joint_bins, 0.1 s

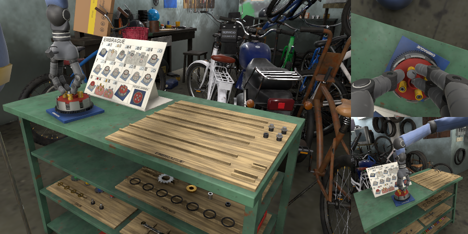R joints 88 7 -104 91 -76 -3 90, 711 141 115, 0 0 -100, 11 99 0, 18, tips 0 -21 177, 15 20 178, -15 20 178. Torso joints 789. Base. Camera -171 -511 403, 90 24 -37, 25 -97 0

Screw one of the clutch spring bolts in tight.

133 128 123 129 134 134 91 31 128 128 128 128 128 128 128 128 128 125 128 128 128
